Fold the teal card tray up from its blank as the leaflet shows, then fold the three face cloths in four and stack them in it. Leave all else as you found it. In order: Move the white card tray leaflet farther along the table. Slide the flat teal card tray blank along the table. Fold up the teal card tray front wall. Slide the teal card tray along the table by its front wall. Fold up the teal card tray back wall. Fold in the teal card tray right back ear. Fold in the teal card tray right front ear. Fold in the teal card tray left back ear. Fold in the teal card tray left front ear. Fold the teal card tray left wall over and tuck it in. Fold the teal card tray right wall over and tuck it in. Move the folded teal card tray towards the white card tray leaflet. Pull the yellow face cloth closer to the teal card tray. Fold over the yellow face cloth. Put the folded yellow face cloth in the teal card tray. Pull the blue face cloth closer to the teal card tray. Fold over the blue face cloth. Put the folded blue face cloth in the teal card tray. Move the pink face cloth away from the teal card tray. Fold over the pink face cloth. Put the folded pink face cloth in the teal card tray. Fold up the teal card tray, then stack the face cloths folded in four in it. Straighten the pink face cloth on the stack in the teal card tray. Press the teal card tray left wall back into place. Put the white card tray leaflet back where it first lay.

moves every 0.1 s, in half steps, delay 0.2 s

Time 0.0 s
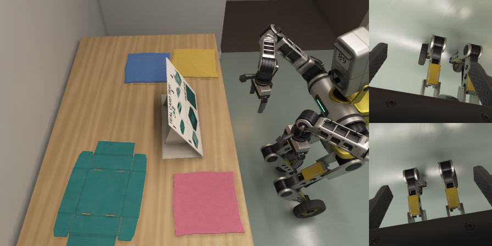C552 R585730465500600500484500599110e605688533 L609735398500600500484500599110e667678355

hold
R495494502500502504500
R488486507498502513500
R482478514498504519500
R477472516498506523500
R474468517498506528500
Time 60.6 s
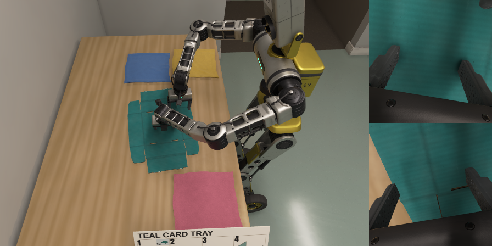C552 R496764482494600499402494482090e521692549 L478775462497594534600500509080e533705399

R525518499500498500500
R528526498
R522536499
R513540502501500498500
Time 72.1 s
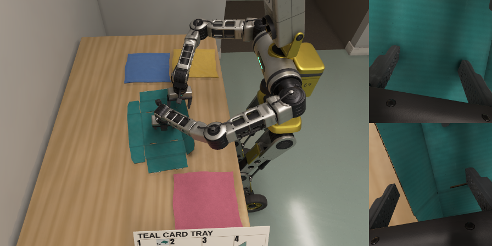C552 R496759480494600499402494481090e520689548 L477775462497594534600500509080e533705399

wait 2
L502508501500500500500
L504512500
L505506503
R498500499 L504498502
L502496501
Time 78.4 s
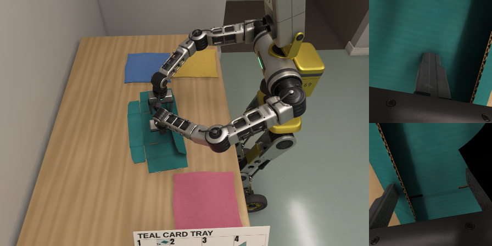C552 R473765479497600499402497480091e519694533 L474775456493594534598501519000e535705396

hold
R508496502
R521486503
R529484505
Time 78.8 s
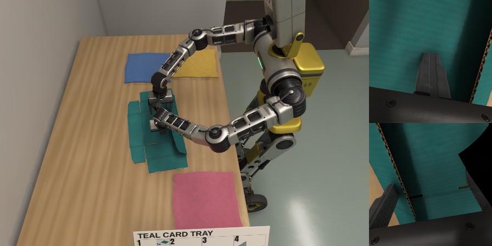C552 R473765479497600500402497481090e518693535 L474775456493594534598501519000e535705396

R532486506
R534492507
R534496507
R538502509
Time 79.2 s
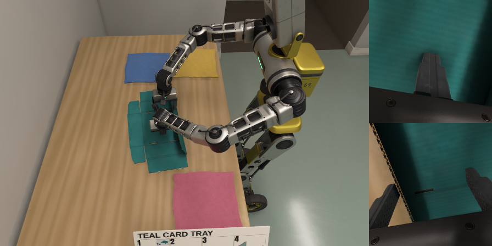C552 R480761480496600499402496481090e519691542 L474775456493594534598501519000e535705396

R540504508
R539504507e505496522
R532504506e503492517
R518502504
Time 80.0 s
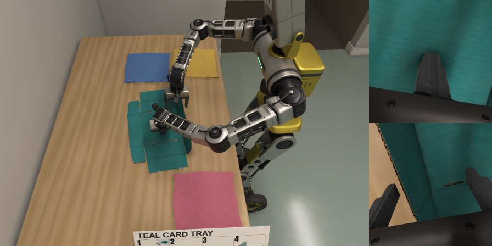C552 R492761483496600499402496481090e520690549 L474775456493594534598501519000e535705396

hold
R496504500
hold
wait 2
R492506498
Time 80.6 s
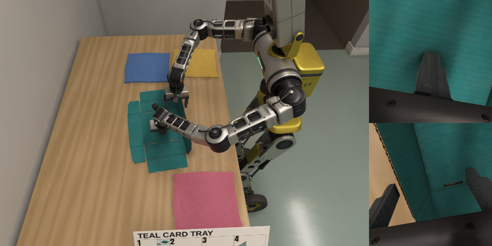C552 R492762483496600499402496481090e520690549 L474775456493594534598501519000e535705396

R485508495499500497500
R474504494
R467496495
R463496494
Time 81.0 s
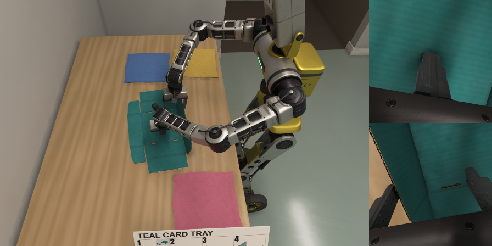C552 R489762482497600499402497481090e520691547 L474775456493594534598501519000e535705396

R461498493
R463504494
R465508495
R468512494
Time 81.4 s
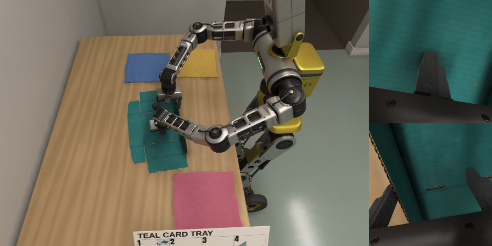C552 R482761481498600499402497481091e519691542 L474775456493594534598501519000e535705396

R469514494
R471518495
R471522495
R473526496
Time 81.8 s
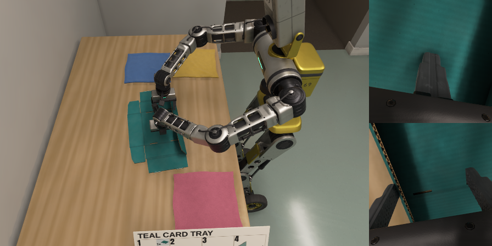C552 R475764480498600499402498480091e519693536 L474775456493594534598501519000e535705396

R478530496
R479534497
R481540498
R483542499 L500524500
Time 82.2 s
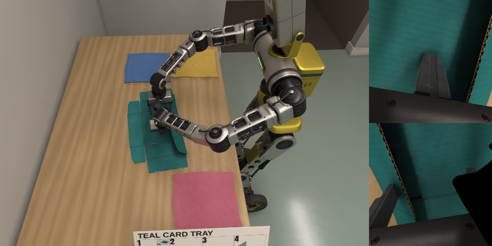C552 R472767479499600499402499480093e519696531 L474775456492594533598501519000e535705396

R486542498
R486546498 L500526500
R486548498
R487546498
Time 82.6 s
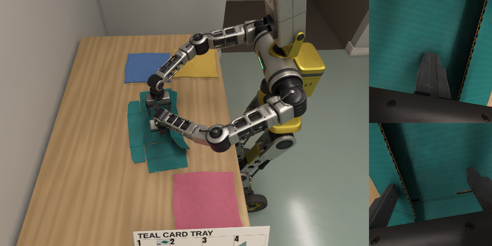C552 R471769479502600500402502480092e519697527 L474775456492594534598502519000e535705396

hold
hold
hold
L500524500499500497500
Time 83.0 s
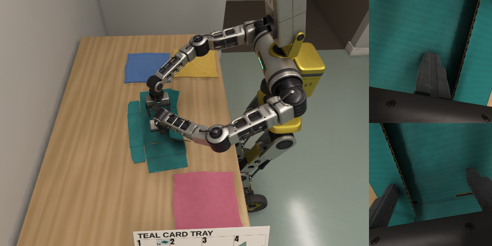C552 R470771478501600500402501480090e519698526 L474775456492594534598501519000e535705396

hold
hold
hold
R496526500499500506500
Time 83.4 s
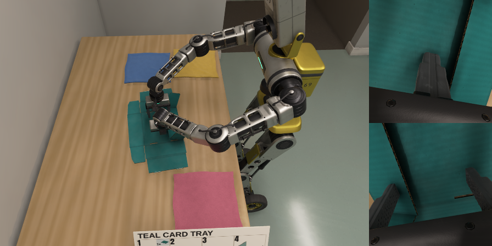C552 R470771478500600500402500480091e519698527 L474775456493594533598501519000e534705396

hold
R500514500
R502498501
R508486502e495482529
R514478502
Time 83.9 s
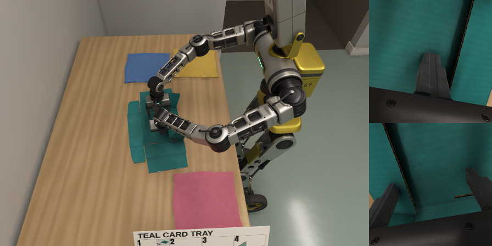C552 R470771478499600500402499480090e519698528 L474775456493594533598500519000e534705396

R520476505 L500522500
R522478504
R526480506
R528484507
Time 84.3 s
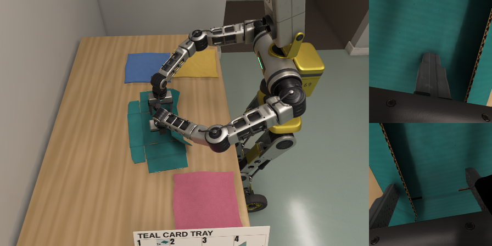C552 R474765479497600499402497480090e518693535 L474775456493594533598500519000e534705396

R530488507
R534494507
R545504508
R557514511
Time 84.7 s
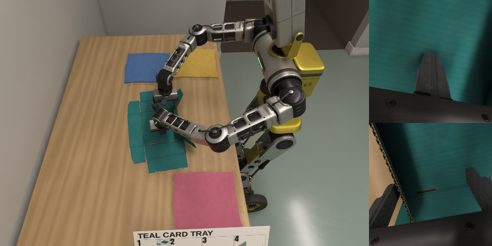C552 R481761481497600499402496480090e519691542 L474775456493594533598500519000e534705396

R542514509e506500525
Re501496507
hold
hold
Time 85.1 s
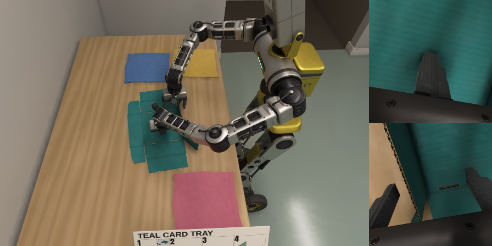C552 R490763483497600499402496480090e520691547 L474775456493594533598500519000e534705396

R502506501500500500460
R508508502499500502460
R515512505499500502460
R518512504499500502469
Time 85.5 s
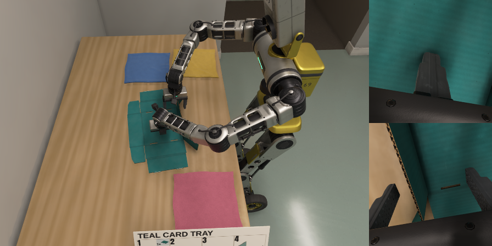C552 R491763483496600499402496480073e520692548 L474775456493594533598500519000e534705396

R516510503499500502500
R510508502501500503500
R504506502
hold
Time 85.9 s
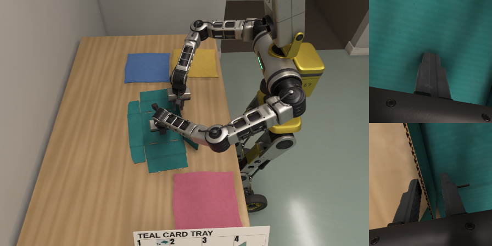C552 R495765483494600499402494480027e521692550 L474775456493594533598500519000e534705396

hold
R497502501500500500473
hold
hold
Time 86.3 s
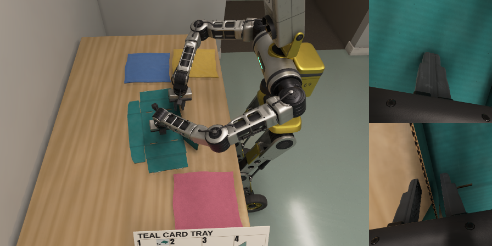C552 R495765484494600499402493480020e521692550 L474775456493594533598500519000e534705396

L501522498
hold
hold
L500502500
hold
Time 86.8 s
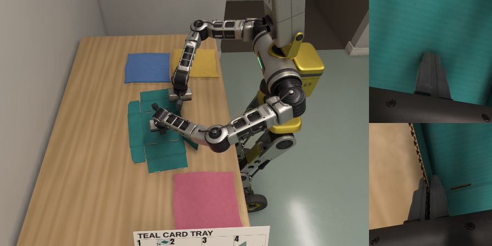C552 R495765484493600499402493481002e521692550 L474775456493594534598500519000e534705396

L500496500
L501490498
L500490500
L500496500
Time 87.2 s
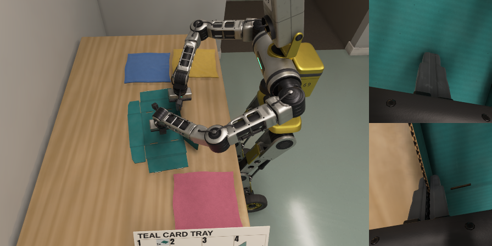C552 R495765484493600499402493480002e521692550 L475774456493594533598500519000e534705395

hold
hold
R513502502500502500500 L510502502500502500500
R525502503500504500500 L523502507500504500500
R540502504500506500500 L536502508500506500500
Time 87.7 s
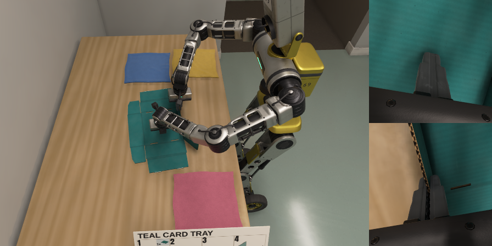C552 R495765484493600499402493481002e521692551 L475773456493594533598500519000e535705395

R553502505499506497500 L544502510500506500500
R557502507499506497500 L549504512500506500500
R555502506500508500500 L549504512500508500500
R556502504500508500500 L548502511501508498500
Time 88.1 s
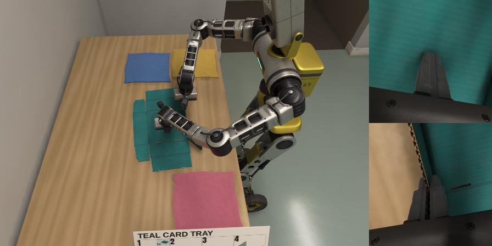C552 R505765485493600499401493485002e522693555 L483774458494594533599500515000e537705390

R557502507499508497500 L548502511501508498500e505494485
R557500507499508497500 L549502512500508500500e505494485
R553500505500506500500 L547500513500508500500
R542500504500506500500 L538502509
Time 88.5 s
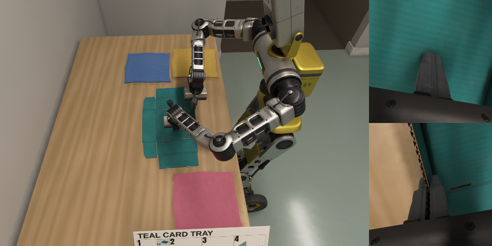C552 R517765487493600499401493491002e524694557 L494774461497594534600500509000e539705386

R530500503e500498500 L526502506501504498500
R515502501 L514502504
hold
L500500500
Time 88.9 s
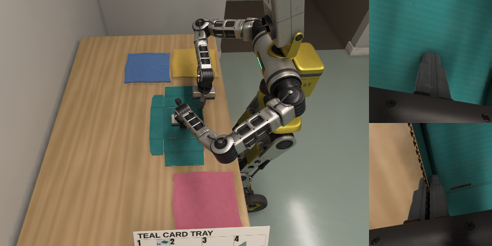C552 R525765487493600500400493495002e524695558 L501774463498594534600500505000e540705385

hold
L500500500
L500506500
L500512500
L500514500
L500518500
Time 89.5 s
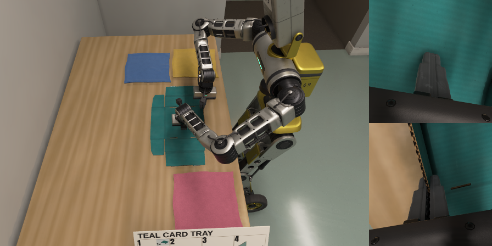C552 R525765487493600500400493495002e524695558 L502775463499594534600500505000e540706385

L500522500
L500524500
R500500500
L500526500
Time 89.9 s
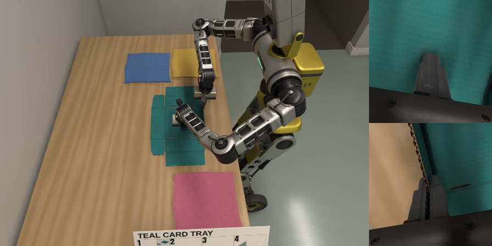C552 R526765487492600500400492495002e524695558 L502775463498594535600500505000e540706385

hold
L500524500
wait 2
R500500500499502497540
R500500500499502497540
R500500500501500498540
R497500501500500500540
